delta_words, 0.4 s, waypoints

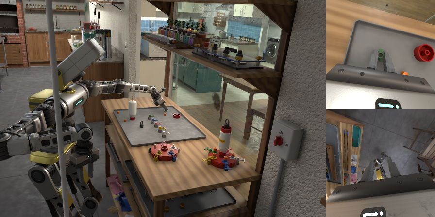R -289 695 1008, 0 100 0, -63 0 -78, 37. L 62 771 2082, 58 79 21, 34 0 -94, 16. Base. Camera 796, 2 35 94, 100 -5 0

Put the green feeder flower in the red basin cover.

R right 1 away 1 tipaway 0 L left 5 up 35 near 57 tipaway 1 cw 7 tipleft 4 close 7 B500500500
